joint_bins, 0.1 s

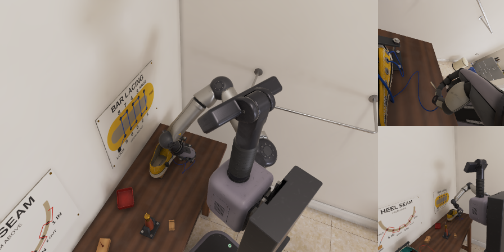R joints 121 18 47 115 119 81 20, 357 -81 99, 8 6 -99, -57 -82 -9, 0, tips 15 32 90, 16 43 91, 6 38 53, -8 36 47. Torso joints 746. Base. Camera -161 426 1098, 48 -49 -73, -71 -71 0

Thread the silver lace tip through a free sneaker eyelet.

132 129 128 125 117 132 105 0 128 128 128 128 128 128 128 128 128 128 128 128 128 128 128 128
